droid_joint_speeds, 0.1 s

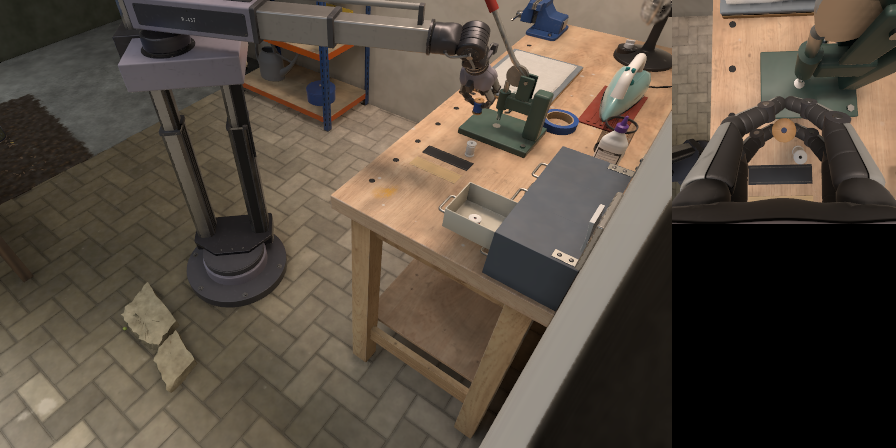R joints -66 189 220 30 -79 18, 316 906 145, -37 38 -85, 71 70 0, 0, tips 18 -5 146, 18 8 146, -18 14 147, -18 -15 147. Torso joints 903. Camera 1432 405 820, -70 4 -71, 9 100 -3

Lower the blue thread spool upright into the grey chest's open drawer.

[0.00, 0.000, 0.000, 0.01, 0.00, 0.00, 1.00, 0.000, 0.000, 0.000, 0.000, 0.000, 0.000, 0.000, 0.000, 0.000, 0.000, 0.000, 0.000, 0.095]
